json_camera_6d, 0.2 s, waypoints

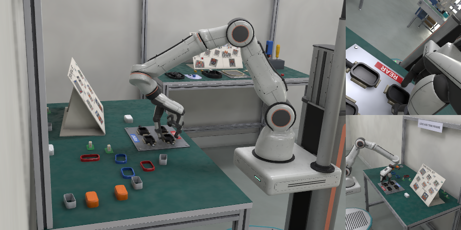R -18 82 1771, -5 96 28, 95 -4 30, 29, tips 21 32 177, 21 101 178, 9 63 93, -15 60 82, -31 58 74. Base. Camera 1459, 4 -95 -31
{"arm": {"position": [-0.018, 0.082, 1.771], "rotation": [-0.302, -0.284, 0.910, 0.952, -0.039, 0.304], "gripper": 0.029, "thumb": [0.021, 0.032, 0.177], "index": [0.021, 0.101, 0.178], "middle": [0.009, 0.063, 0.093], "ring": [-0.015, 0.060, 0.082], "little": [-0.031, 0.058, 0.074]}, "base": [0.000, 0.000, 0.000]}

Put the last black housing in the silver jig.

{"arm": {"position": [-0.022, 0.063, 1.763], "rotation": [-0.343, -0.281, 0.896, 0.938, -0.053, 0.342], "gripper": 0.031, "thumb": [0.021, 0.031, 0.177], "index": [0.021, 0.102, 0.178], "middle": [0.009, 0.063, 0.102], "ring": [-0.015, 0.059, 0.087], "little": [-0.030, 0.056, 0.080]}, "base": [0.000, 0.000, 0.000]}
